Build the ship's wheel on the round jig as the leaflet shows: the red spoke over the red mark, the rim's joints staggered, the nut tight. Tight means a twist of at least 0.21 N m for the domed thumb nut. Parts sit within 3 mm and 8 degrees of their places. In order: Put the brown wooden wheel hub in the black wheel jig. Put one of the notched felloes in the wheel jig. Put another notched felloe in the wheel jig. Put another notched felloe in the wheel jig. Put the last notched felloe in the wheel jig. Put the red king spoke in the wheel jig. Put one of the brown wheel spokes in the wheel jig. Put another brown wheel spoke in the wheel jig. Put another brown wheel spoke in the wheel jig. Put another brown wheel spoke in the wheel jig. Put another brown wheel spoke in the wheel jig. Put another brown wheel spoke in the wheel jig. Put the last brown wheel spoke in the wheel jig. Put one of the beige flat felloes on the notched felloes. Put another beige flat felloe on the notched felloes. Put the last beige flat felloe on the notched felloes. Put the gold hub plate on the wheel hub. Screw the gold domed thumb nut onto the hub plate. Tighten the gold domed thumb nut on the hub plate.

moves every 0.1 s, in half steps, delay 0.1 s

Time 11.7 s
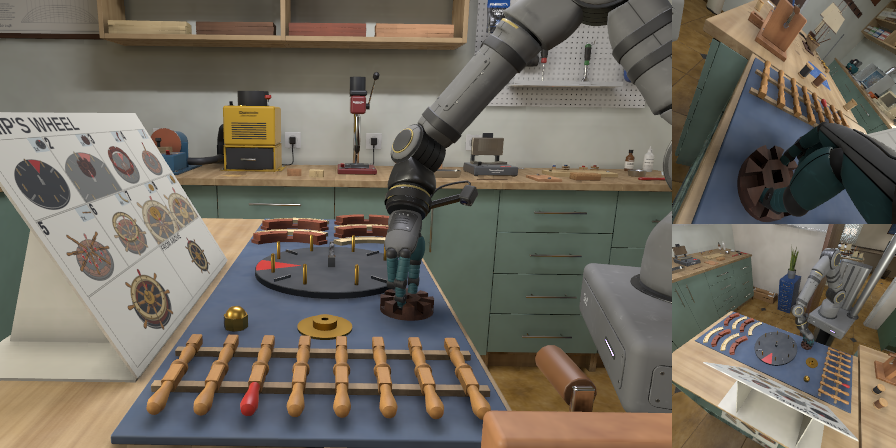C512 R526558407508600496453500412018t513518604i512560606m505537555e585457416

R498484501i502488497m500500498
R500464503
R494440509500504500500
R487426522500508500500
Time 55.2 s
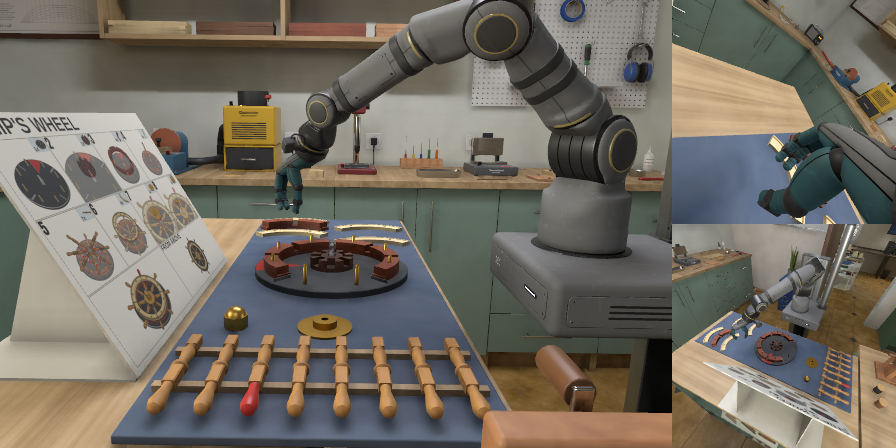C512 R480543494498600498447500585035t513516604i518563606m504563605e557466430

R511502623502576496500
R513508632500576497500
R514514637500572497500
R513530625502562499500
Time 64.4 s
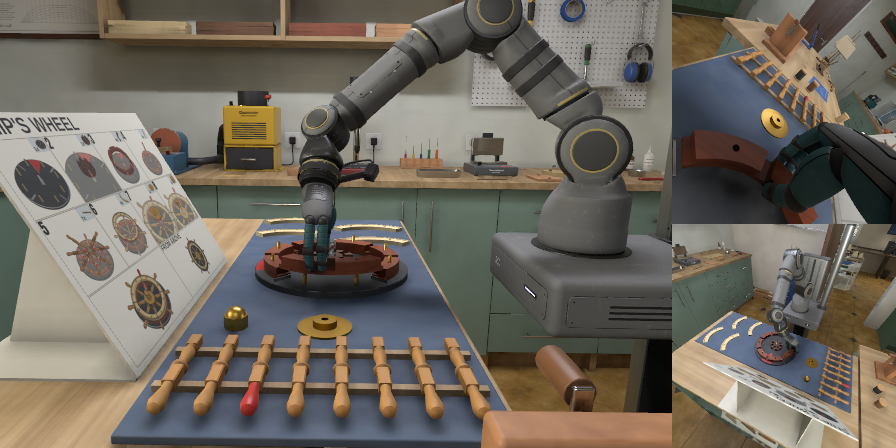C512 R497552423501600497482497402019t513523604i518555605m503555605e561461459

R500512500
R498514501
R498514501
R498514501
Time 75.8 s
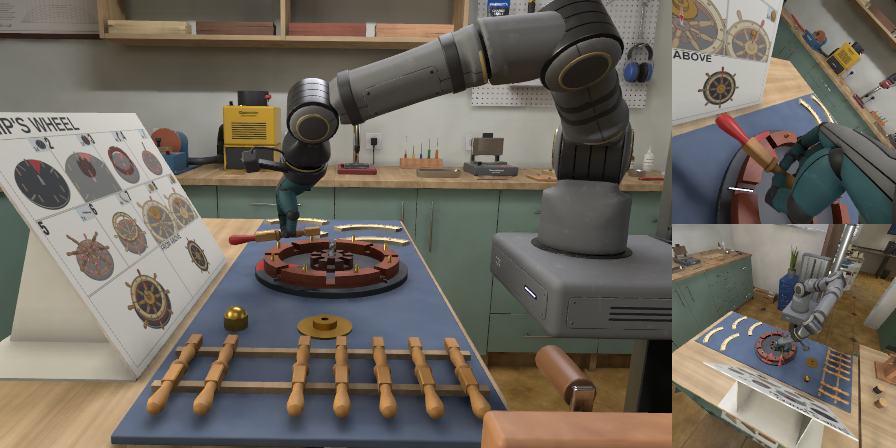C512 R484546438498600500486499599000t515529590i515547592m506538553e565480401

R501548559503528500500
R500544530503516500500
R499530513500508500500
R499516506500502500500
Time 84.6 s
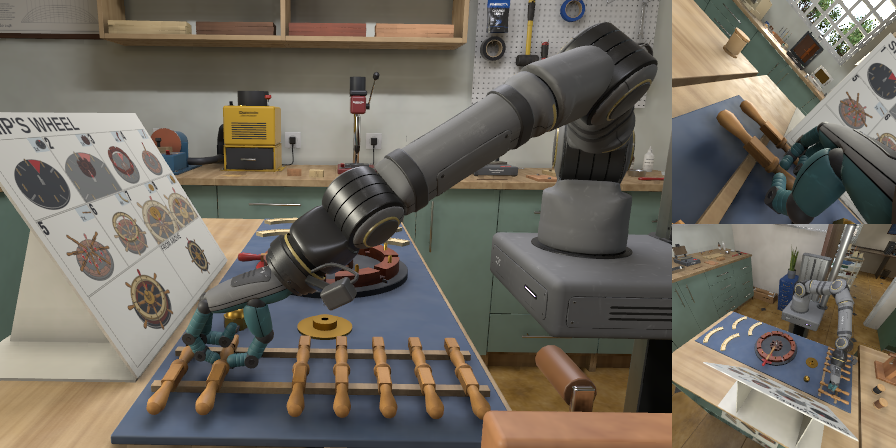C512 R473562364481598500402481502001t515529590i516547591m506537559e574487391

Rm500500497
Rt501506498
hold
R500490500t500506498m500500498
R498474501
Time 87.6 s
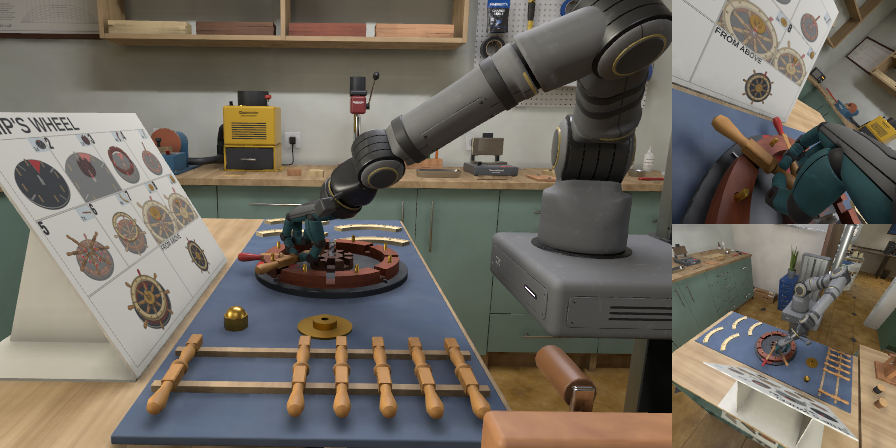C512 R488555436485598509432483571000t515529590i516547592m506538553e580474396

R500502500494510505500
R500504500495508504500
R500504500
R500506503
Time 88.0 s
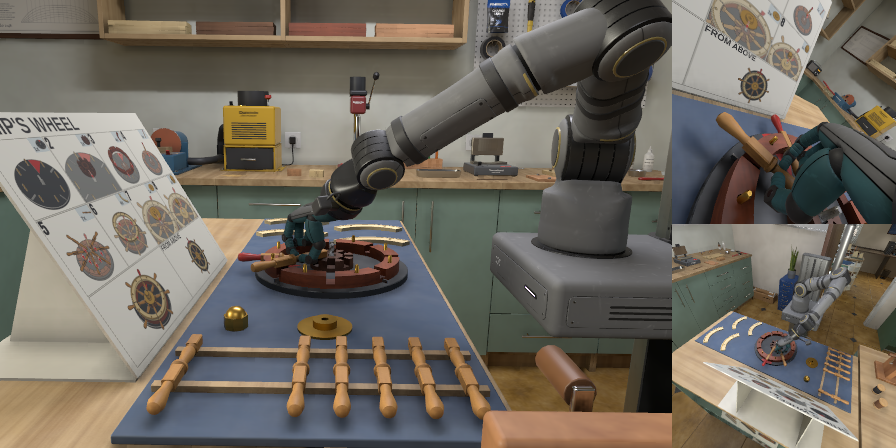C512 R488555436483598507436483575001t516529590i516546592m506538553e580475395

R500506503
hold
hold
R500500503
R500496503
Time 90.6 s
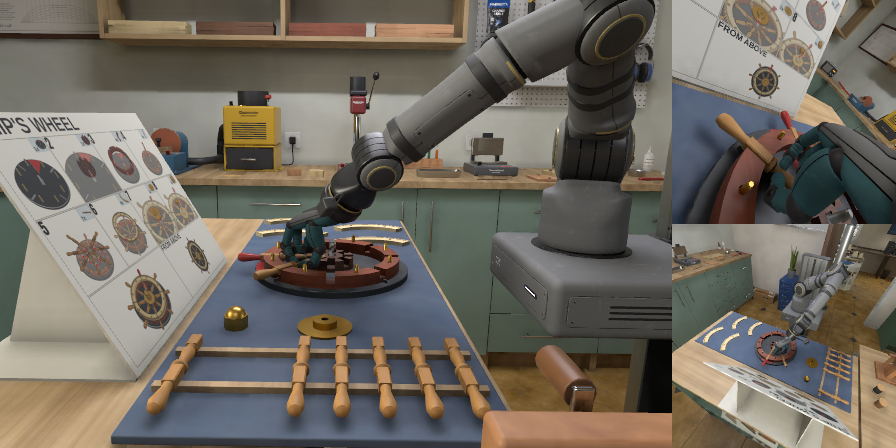C512 R488558436486599500429490570000t516529590i516546591m506538553e577470401

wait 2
Rt500504498i500496498
Rt500501499i500499499
Rt500499500i500501500
Rt500499500
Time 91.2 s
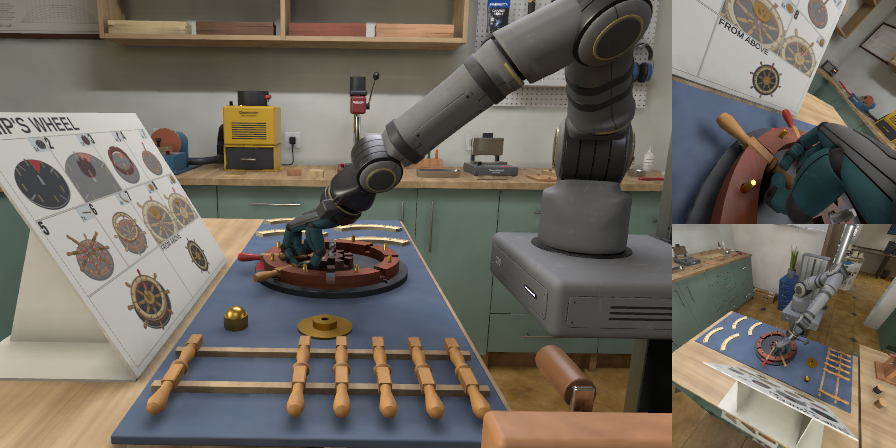C512 R488559437486599500429490570003t516527590i516548591m506538553e576470401

Rt500498500i500502500
Rt500497500i500503500
Rt500495501i500505500
R498500501t500496500
Rt499499500i499504500m500499504
Rt499501500m500499506
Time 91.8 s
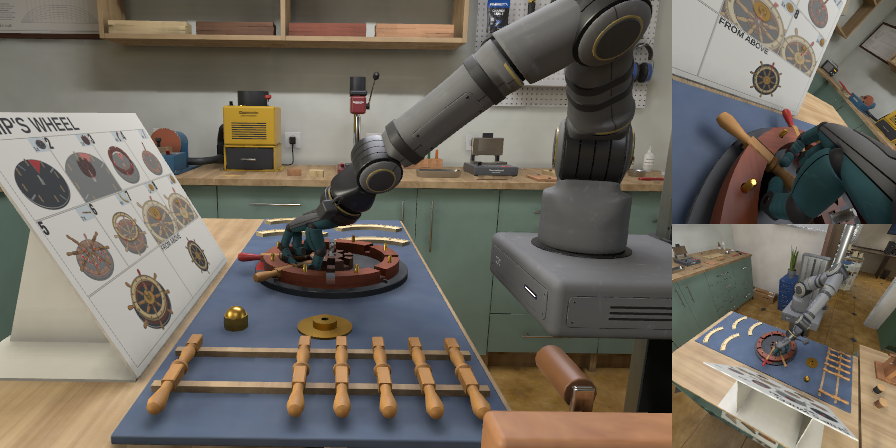C512 R488559437486599500429490570009t516523590i516552591m506538553e576470401

R500496503m500499506
R500482503m500500505
R500464500497498500500
R501440487498494497500m500500502
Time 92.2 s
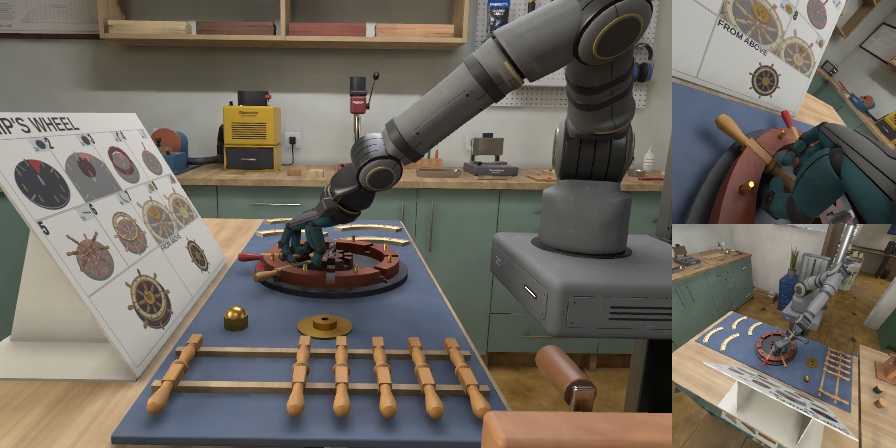C512 R488558437486599500429490570008t515524590i515554591m506536561e576470401

R502426466496488495500
R505430429497480492500
R506446394496470488500
R506468366495462484500
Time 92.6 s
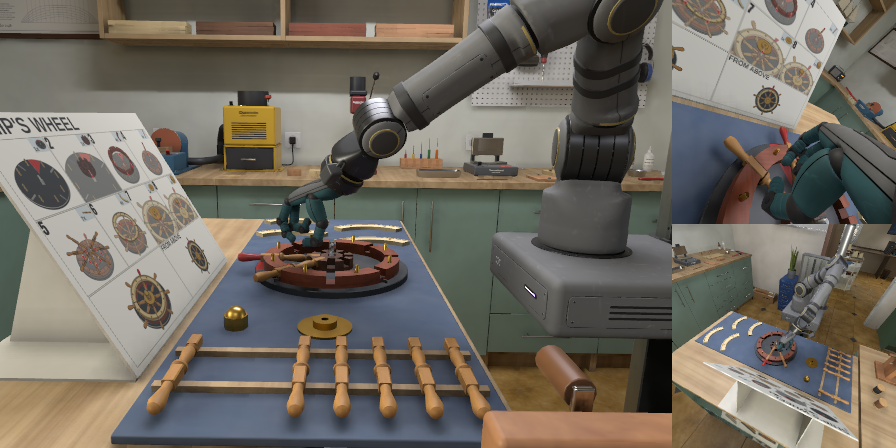C512 R489546426490599497422494562008t515524590i515554591m506536562e584462406

R505482355494458482500
R507492351496454481500
R507498351497452480500
R508500350497450480500
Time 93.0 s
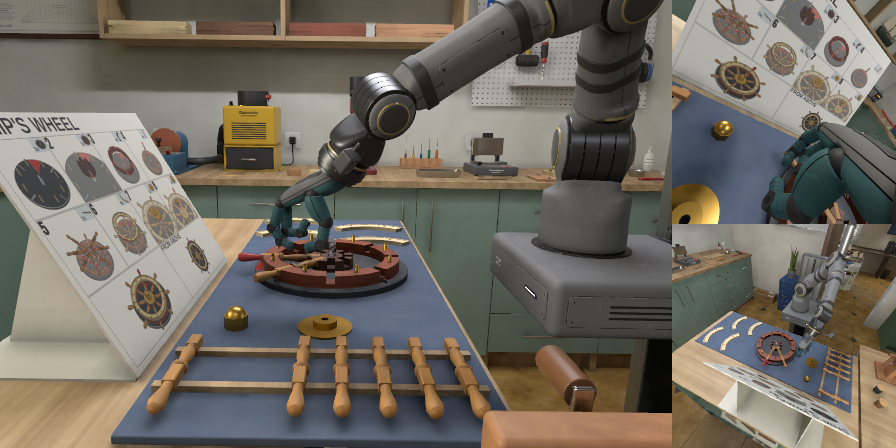C512 R491543401503600494408505540008t515524590i515554591m506536562e584460408

R508502350497452480500
R510510351499454481500
R507522358500458483500
R508542382502466486500
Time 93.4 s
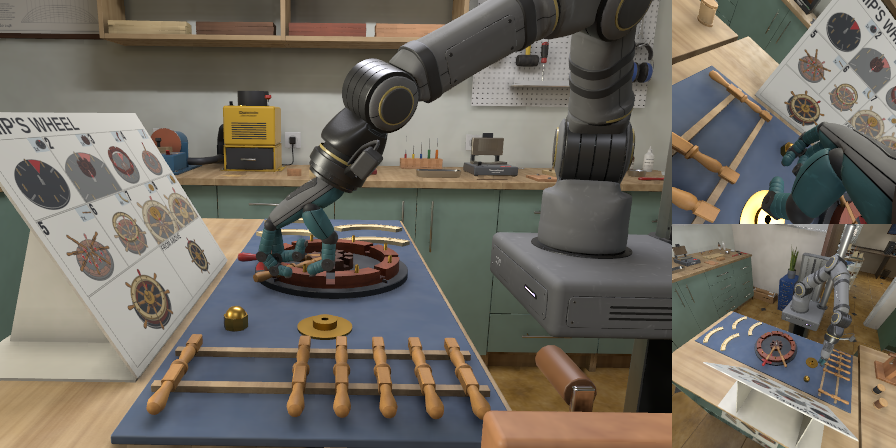C512 R493545376515599497402516514008t515524590i515554591m506536562e578465405

R505558412502474489500
R503560450500484493500
R499552478
R499532496499496498500
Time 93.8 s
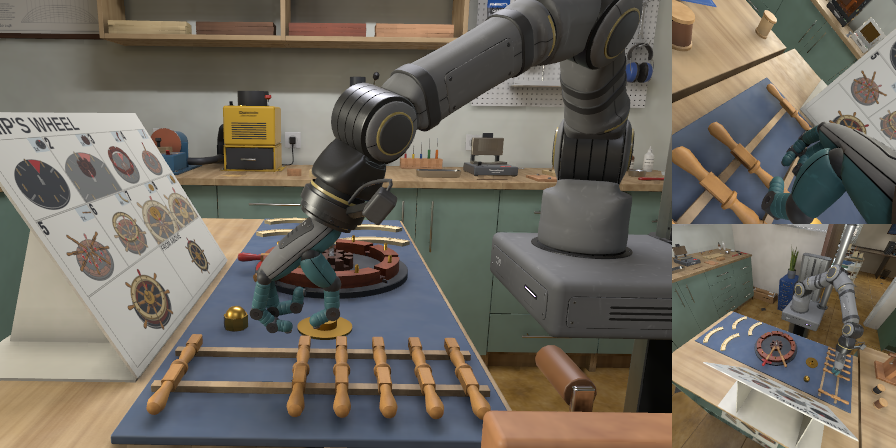C512 R493553364521598500402521503008t515524590i515554591m506536562e574471401

hold
hold
hold
hold
R498510501
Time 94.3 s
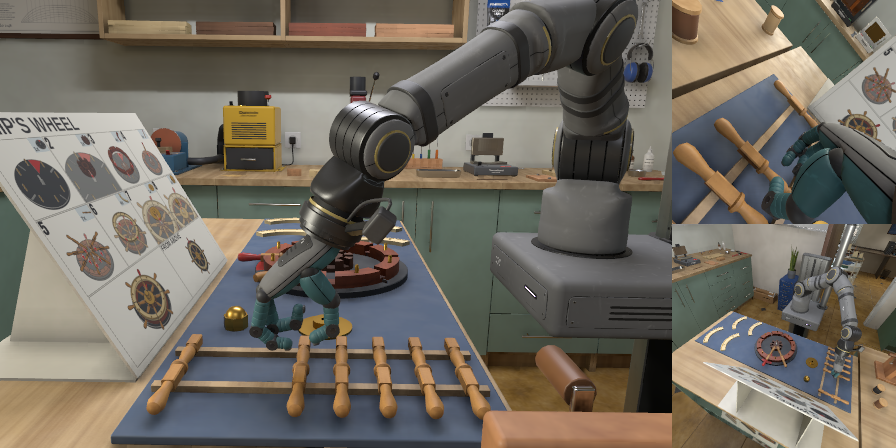C512 R493556364521598500402521502008t515524590i515554591m506536562e573473400

R498522501
R498530501
R501530502498500501500
R501520502
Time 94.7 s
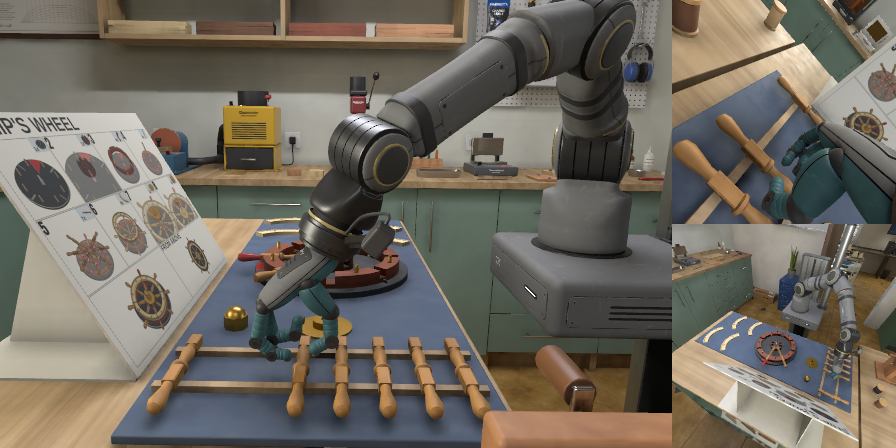C512 R493560364521598500402521502008t515524590i515554591m506536562e572475400

hold
hold
hold
Rt500502500i500498500
Rt500505500i500496500
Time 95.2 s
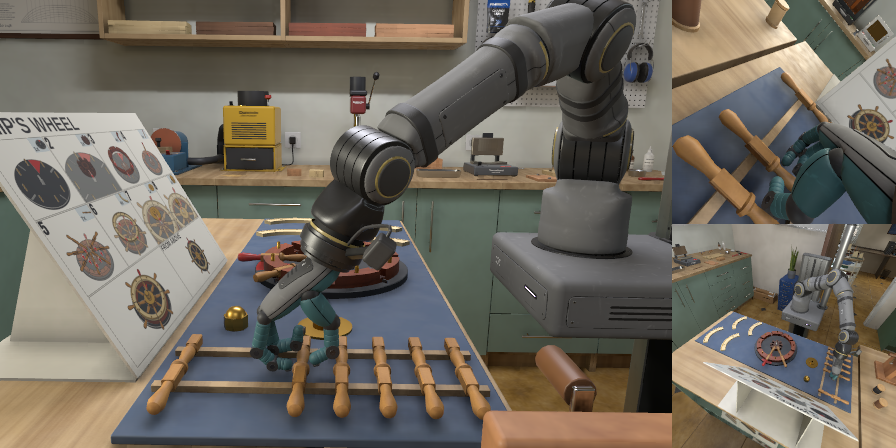C512 R493562364521598499402521502008t515524590i515554591m506536562e572475399

Ri500496500
Ri501496500
Ri501496500
Ri501495500
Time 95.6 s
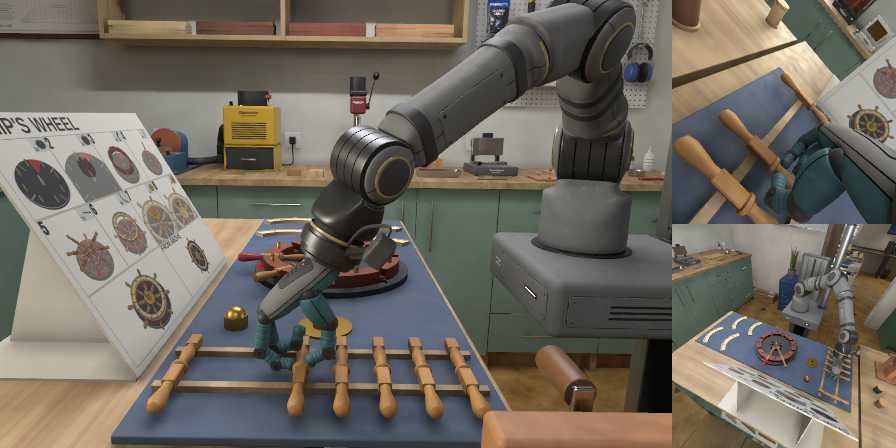C512 R493562364521598499402521502001t515529590i515550591m506536562e572475399

Rt500498500i500499500
Rt500501498i500498498m500500499
Rt500505497i500497497m500500497
hold
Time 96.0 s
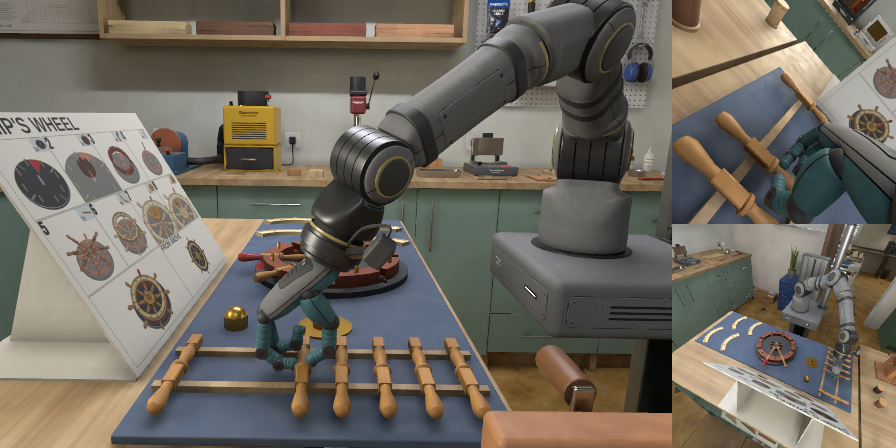C512 R493562364521598499402521502001t515528589i516547591m506536561e572475399

Rt501506498i501495498m500500497
Rm500500497
hold
Rm500500497
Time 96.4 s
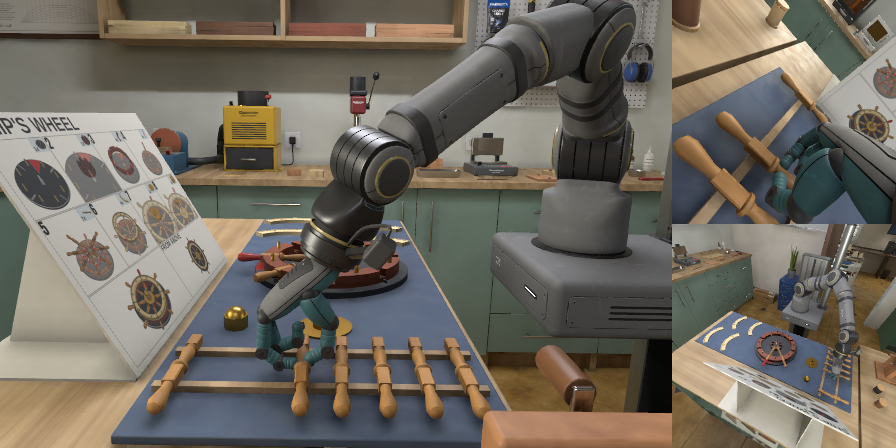C512 R493562364521598499402521502000t515529589i516547591m506536557e572475399

Rt501506498
hold
Ri501494497m500501498
R498492501
R498476501
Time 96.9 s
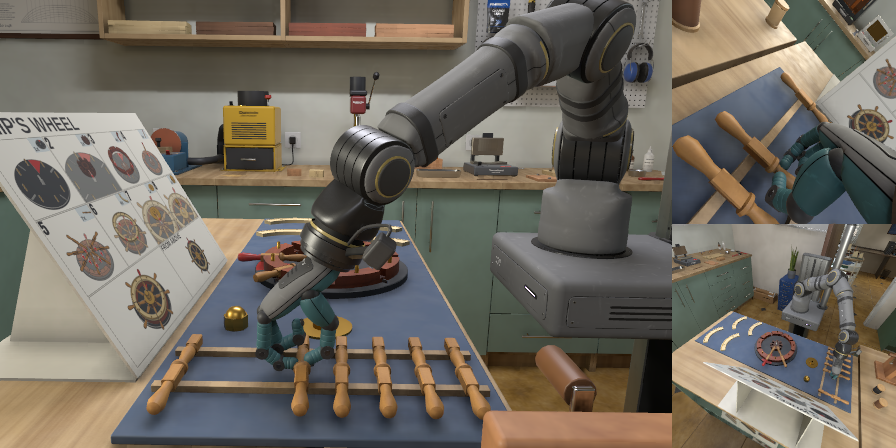C512 R493562364521598499402521502000t515530590i516547591m506537555e572475399

R500452507
R502430516e521468515
R505420541501502502500
R509424576500502503500
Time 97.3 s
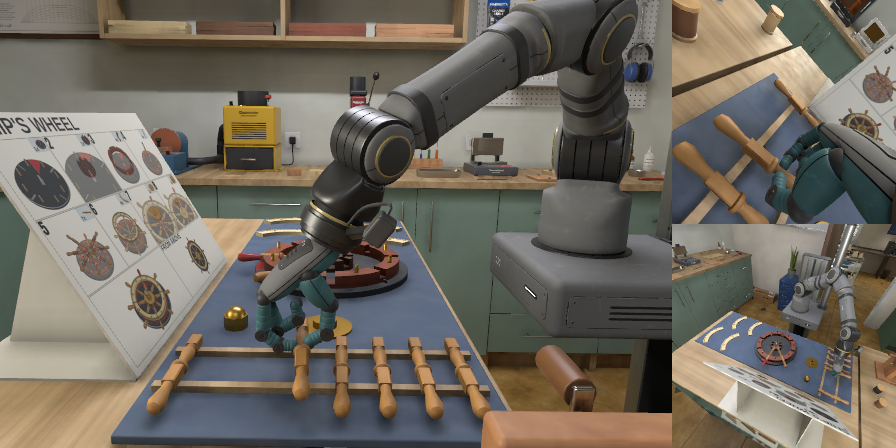C512 R494554365520598499402520501000t515530590i516547591m506537553e575471402

R511440609501502504500
R513464632501502504500
R516482640501502504500
R516494643501502504500
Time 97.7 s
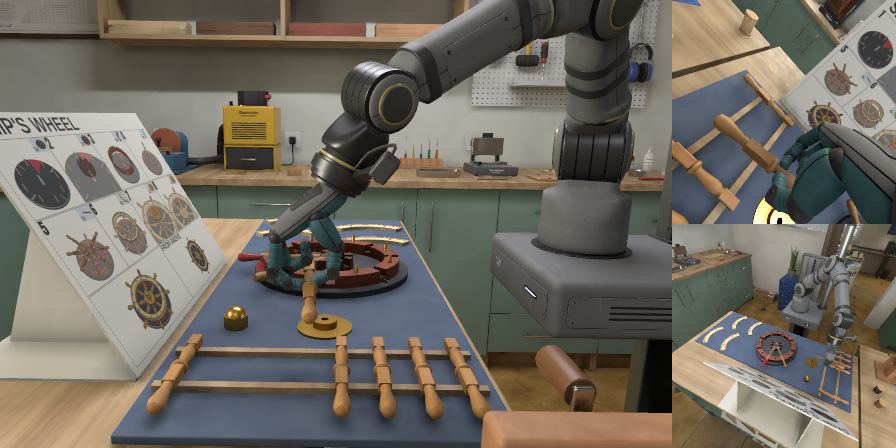C512 R495545383518598499402518503000t515530590i516547591m506537553e580459412

R516498643499502506500
R516500643499504506500
R516504643499504506500
R517512641501502504500
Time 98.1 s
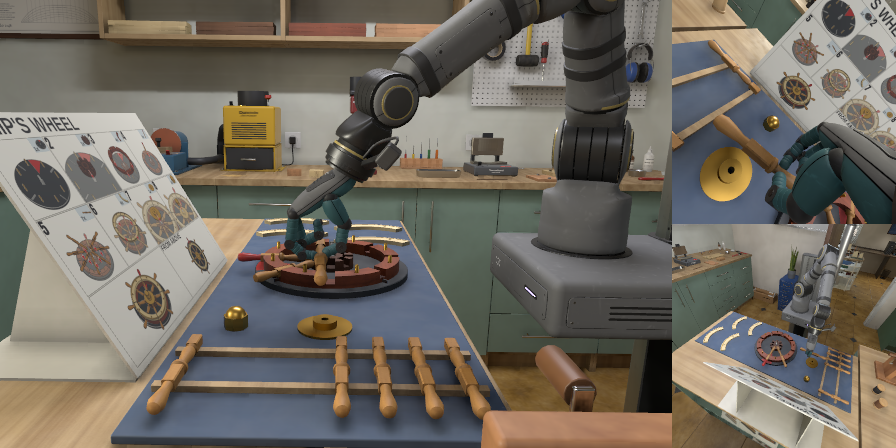C512 R498544407514599498401514504000t515530590i516547591m506537553e583452424

R515524628501502504500
R511538606
R507546574501502502500
R504548542
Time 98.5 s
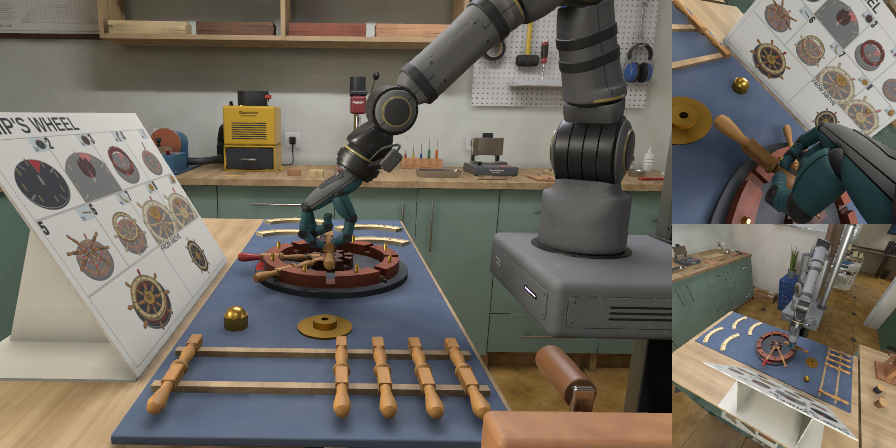C512 R500548425511599498401512505000t515530590i516547591m506537553e582450432

R501538519
hold
hold
hold
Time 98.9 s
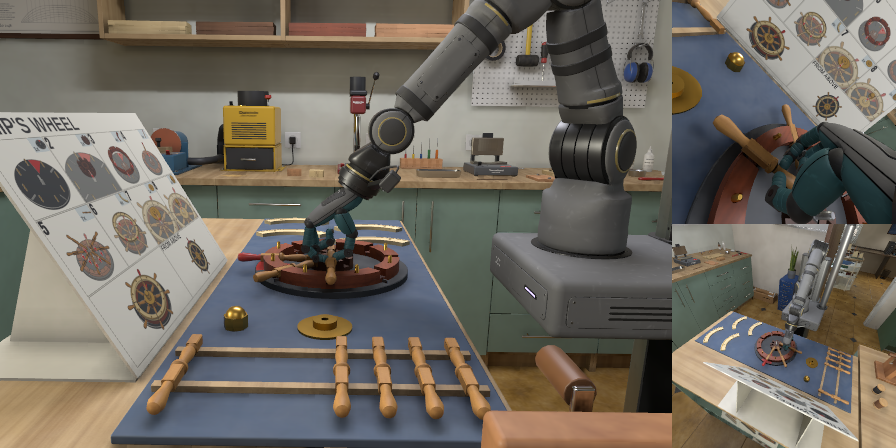C512 R501554431511599498401512506000t515530590i516547591m506537553e578451433

hold
R498502501495500504500
R498504501492502506500
R500504503486502508500
R500502503486502508500
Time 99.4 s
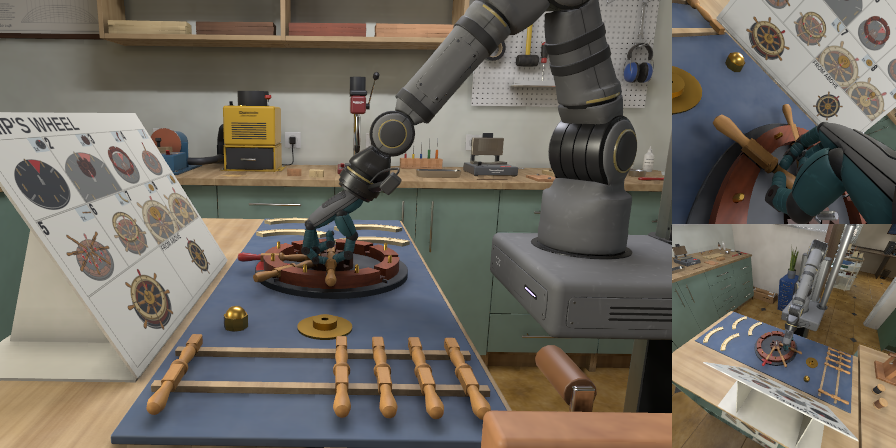C512 R501555431510599496401510506000t515530590i516547591m506537553e578451434

R500502503
R498504501
R499506498
R500506500
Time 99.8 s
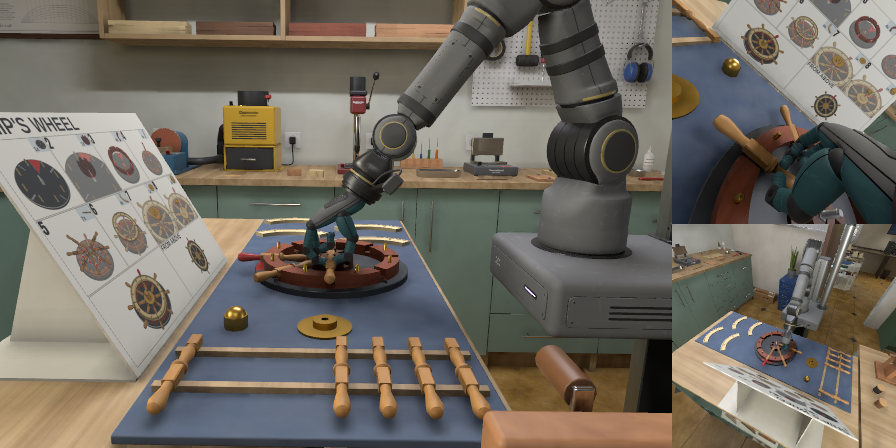C512 R500556431506599490400507506000t515530590i516547591m506537553e577450440

R500504500
hold
hold
hold
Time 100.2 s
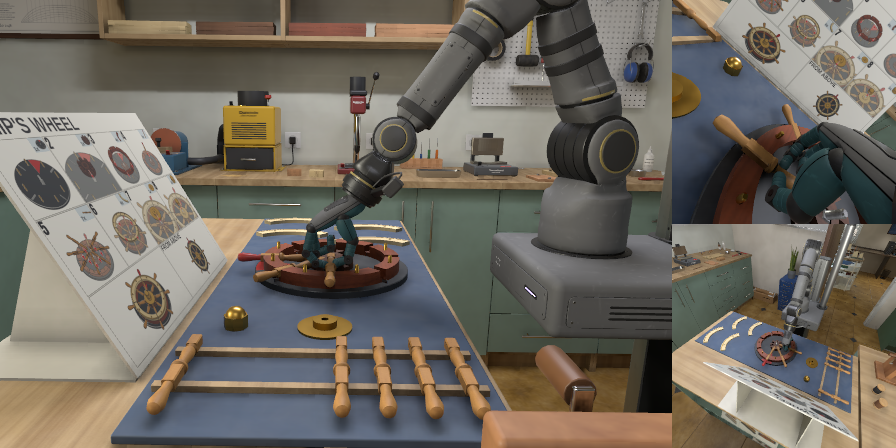C512 R500557430506599490400507506000t515530590i516547591m506537553e577451440

hold
R500502503
R500506503
R498510501501500502500
R498510501
R500510500
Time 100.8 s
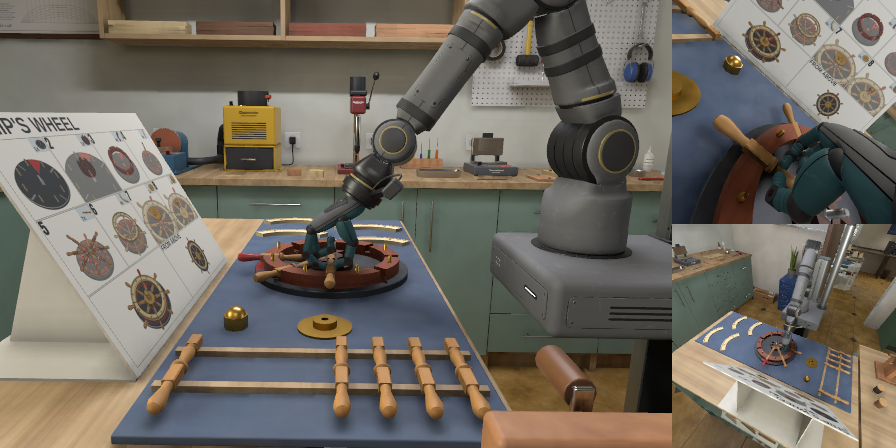C512 R500558431506599491400507506000t515530590i516547591m506537553e575451440

R500510500
hold
hold
hold
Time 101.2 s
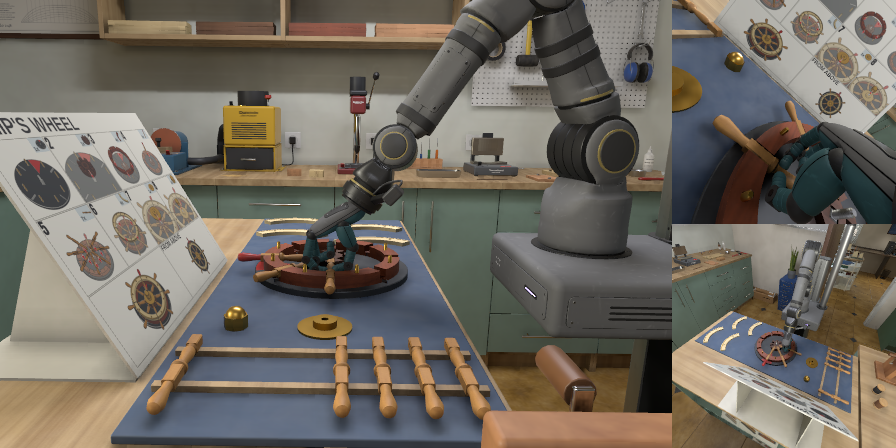C512 R500559430506599491400506506000t515530590i516547591m506537553e575451440

Rt500502499i500497498
Rt500500501i500499500
Rt500499500i500501500
Rt500498500i500502500
Rt500498500i500503500
Rt500497500i500503500
Rt500496500i500504500
Rt500497500i500504500m500500502
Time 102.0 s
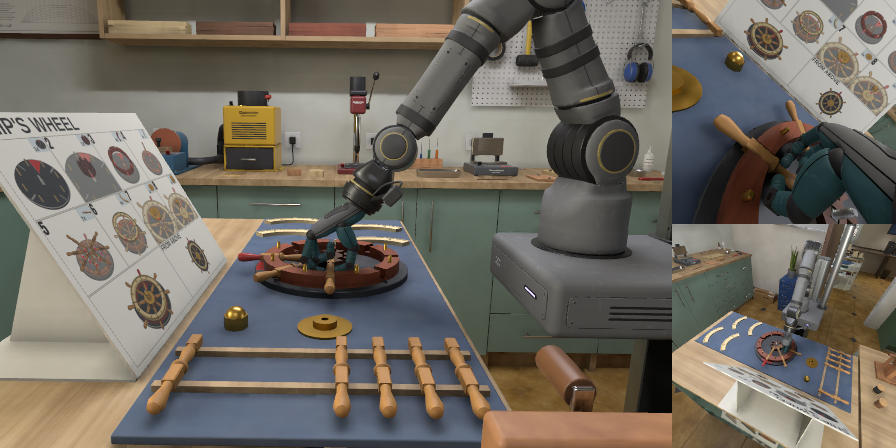C512 R500559430506599491400506506006t515526590i516551591m506537553e575451440

Rt500499500i499503500m500499505
Rm500499506
R498490501m500500505
R498474501m500500504
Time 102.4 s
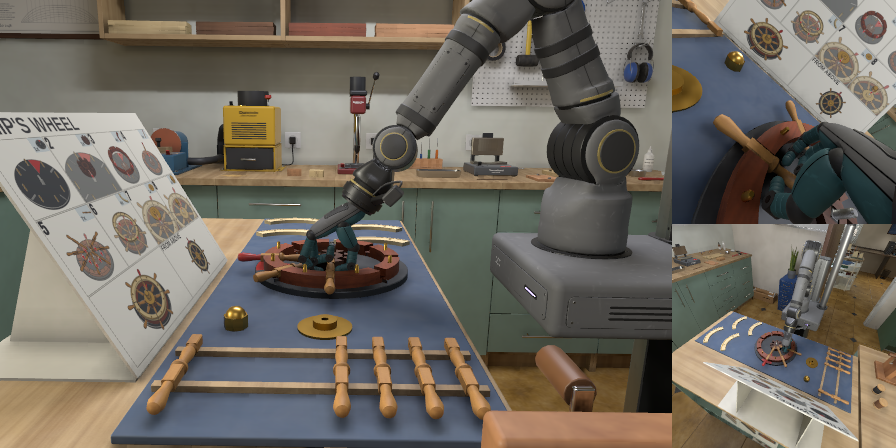C512 R500559430506599491400506506008t515525590i515554591m506536559e575451440

R499454496502500499500
R501434484
R501428454502498496500
R504436418502498496500
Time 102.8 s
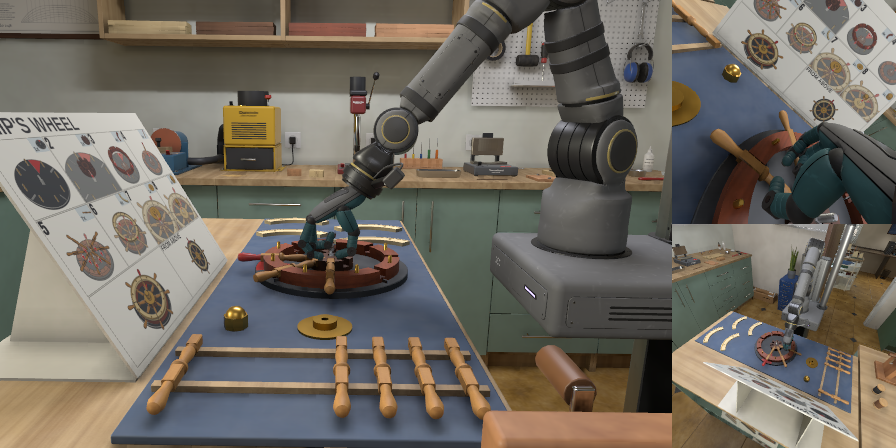C512 R500551429506599492400507506008t515525590i515554591m506536562e579450438

R503454386502498493500m499500501
R504472368504498492500
R504486360506496491500
R504494358506496491500
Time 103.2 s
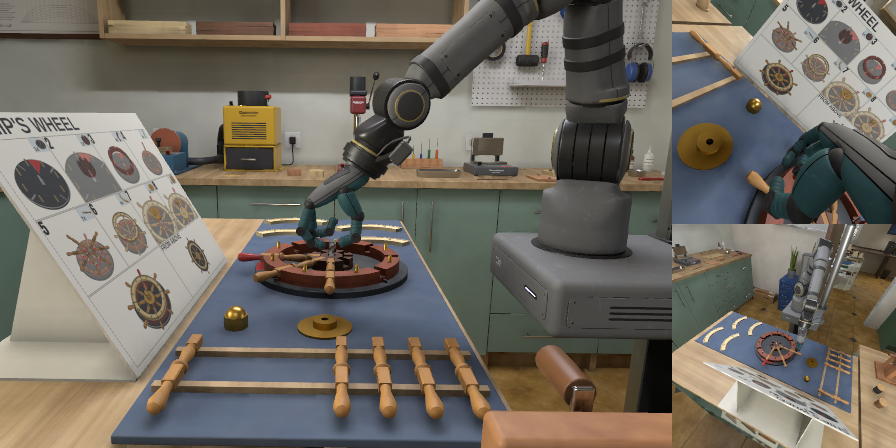C512 R501543407511599494401511505008t515525590i515554591m505536562e586450426

R506500356506496491500e498534417
R506502356503496490500e497540418
R506508359503496490500e493546420
R505518362503496490500
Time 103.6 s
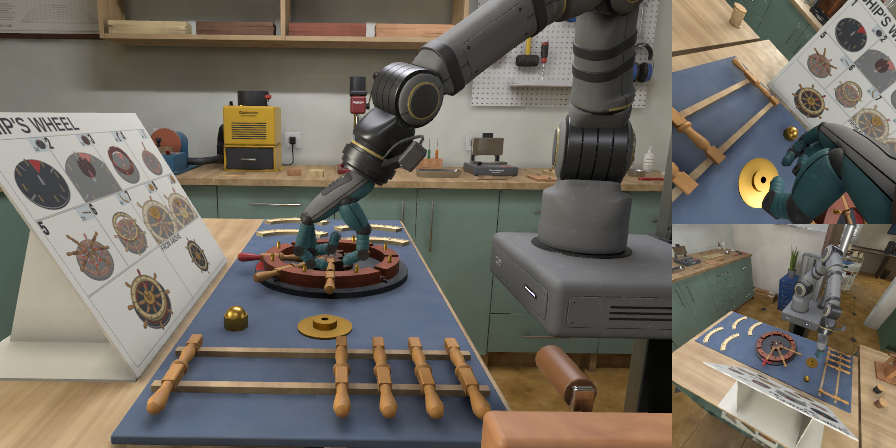C512 R502544383517599497401517503008t515525590i515554591m505536562e585457412

R505536379
R504552405501498494500
R502558439500498497500
R500554470
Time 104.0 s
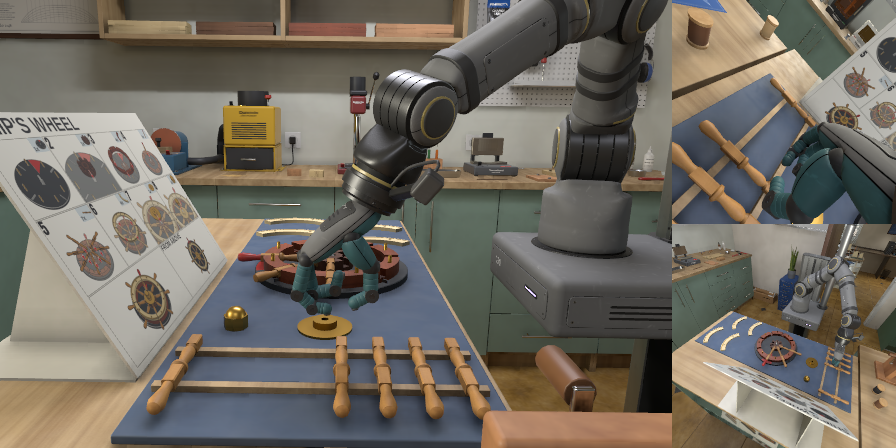C512 R503551365520598500402520502008t515525590i515554591m505536562e582466402

R500540490
hold
R500508503
hold
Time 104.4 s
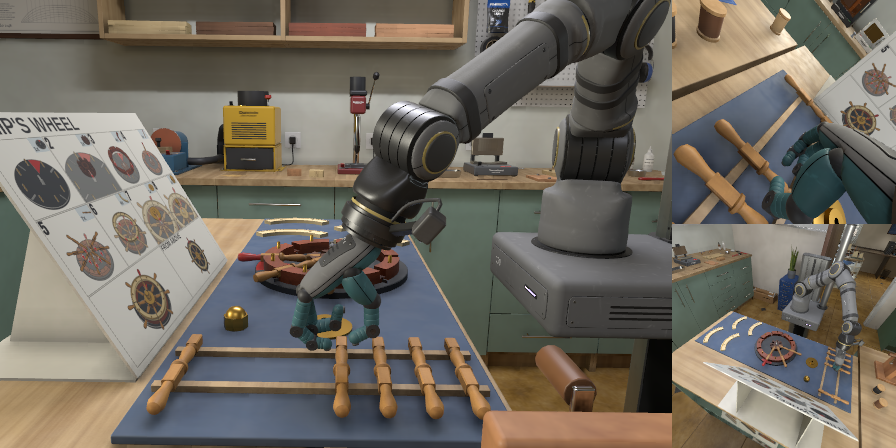C512 R503556364520598500402520502008t515525590i515554591m505536562e581469400

hold
hold
R498510501
R498520501
R500530503
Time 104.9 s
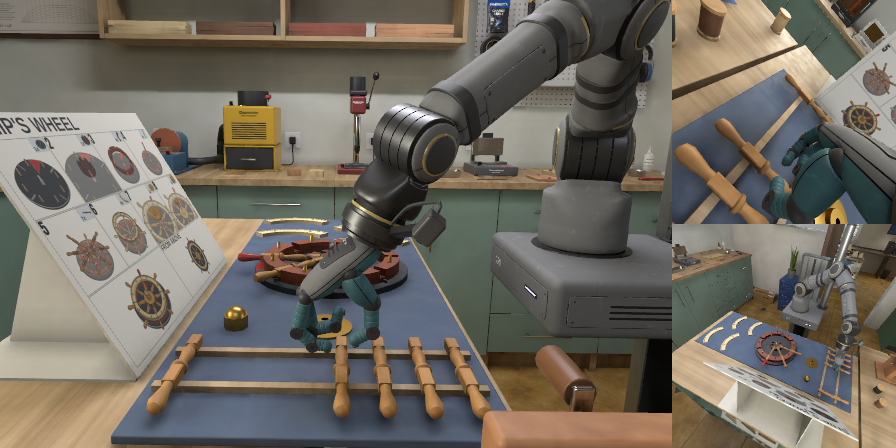C512 R503558364520598499402520502008t515525590i515554591m505536562e580469399

R500528503
R500522503
hold
hold
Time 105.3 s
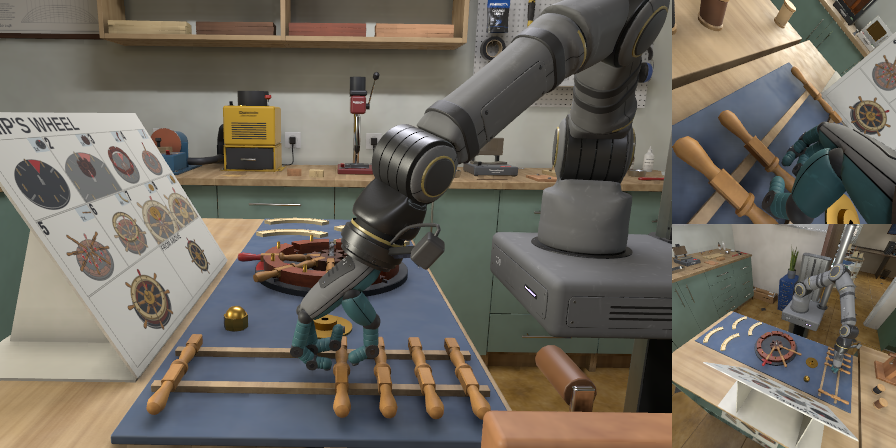C512 R503562364520598499402520502008t515525590i515554591m505536562e580471398

hold
R500498503t500502500i500498500
Rt500504500i501495500
hold
Ri501495500
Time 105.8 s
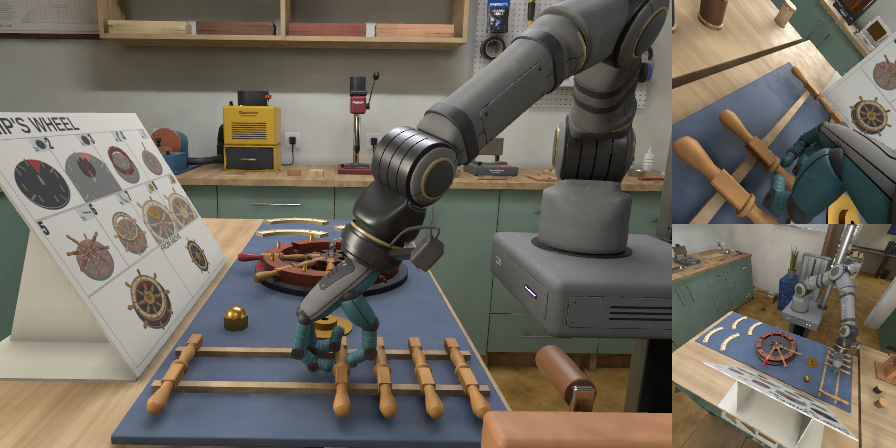C512 R503562364520598499402520501004t515527590i515552592m505536562e580471398

Ri500495500
Rt500501500i500495500
Rt500499500i500499499
Rt500502499i500498498m500500499
Rt501504498i501496497m501500497
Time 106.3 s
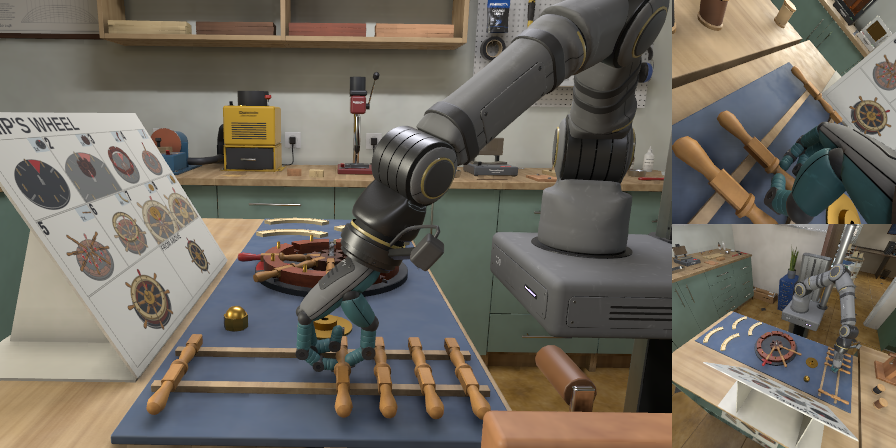C512 R503562364520598499402520501001t515528590i515547592m505536562e580471398

Rt501505498
Rt501506498i501495498m500500497
Rt500506498m500500497
hold
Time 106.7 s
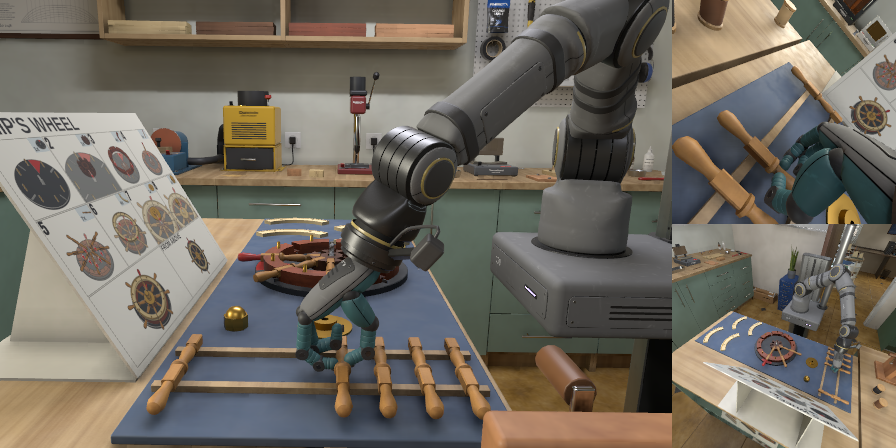C512 R503562364520598499402520501000t515529590i516547591m505536559e580471398

Ri501494498m500500497
hold
Rm500500497
hold
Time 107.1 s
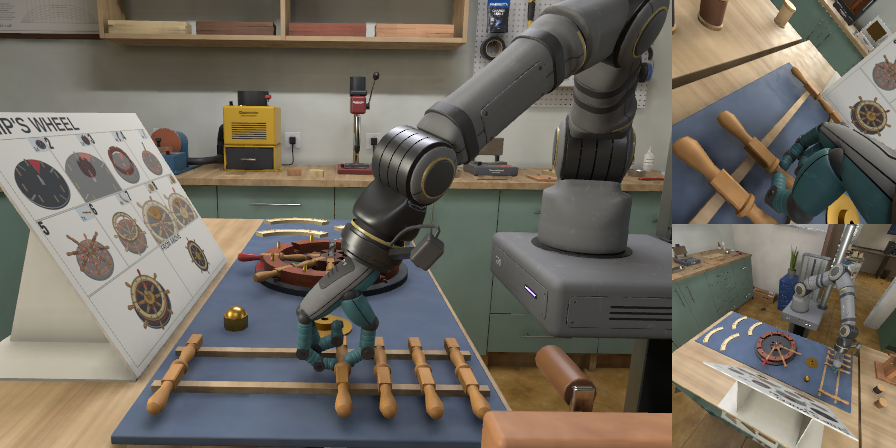C512 R503562364520598499402520502000t515529590i516546592m505536556e580471398

R500492503
R500474503m500501499
R500450507500498500500
R502426516500492500500
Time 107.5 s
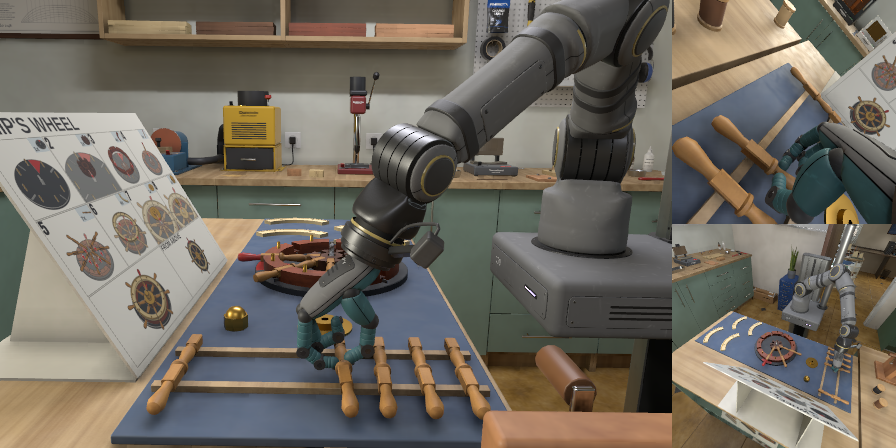C512 R503560364520598499402520501000t514529590i516546592m505537554e580469399

R506418545500484500500
R511424582500474500500
R515444618500466503500
R518466639500458503500
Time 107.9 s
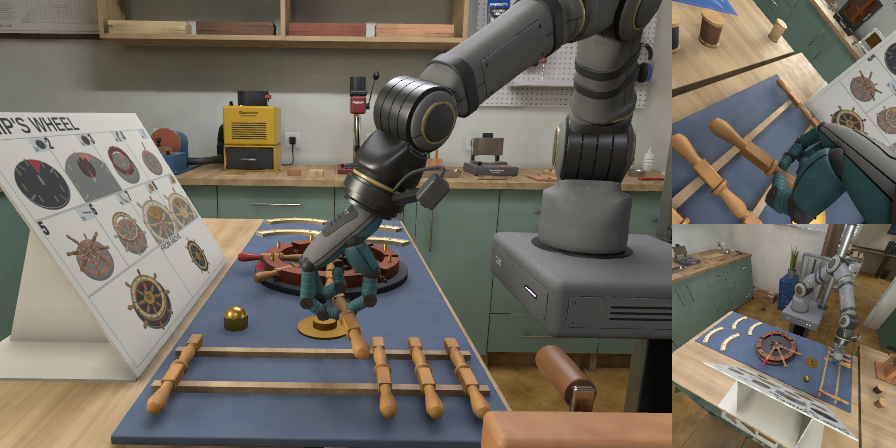C512 R504547372520598501402520491000t514529590i516546592m505537553e583458411

R519484647498454504500
R520494649498452504500
R520498649498450504500
R522498651500450503500
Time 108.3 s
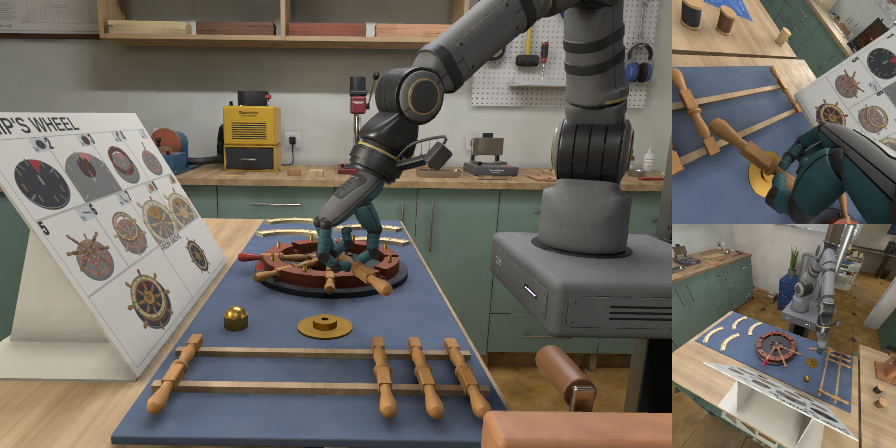C512 R508544397516599505408517466000t514529590i516546592m505537553e584449431

R519502650498452501500
R519510650498454501500
R516522637498460501500
R514538614498468501500
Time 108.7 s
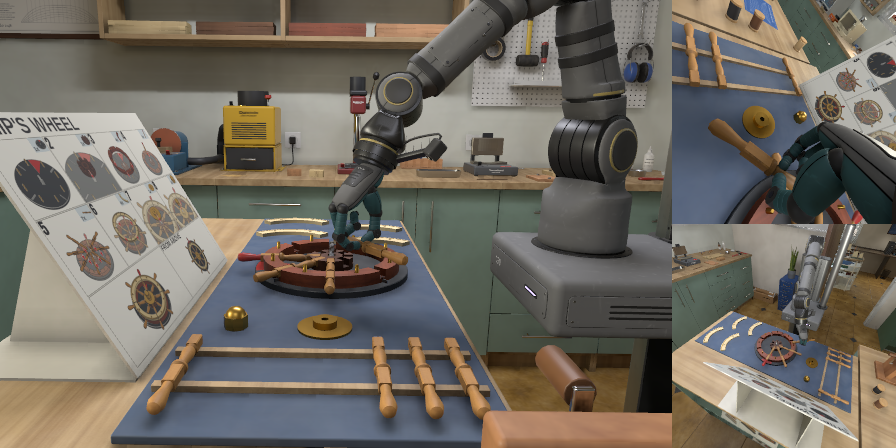C512 R511545422514599507420515442000t514529590i516546592m505537553e586447442

R509548580498476501500
R504550546e462514498
R501538522501492502500
R500522507
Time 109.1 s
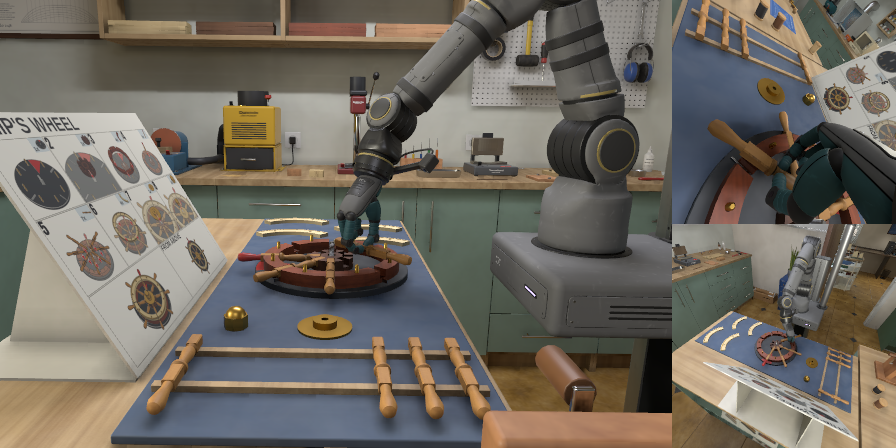C512 R513552435512599508428514432000t514529590i516546592m505537553e580449443

hold
hold
hold
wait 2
R500500500493506500500
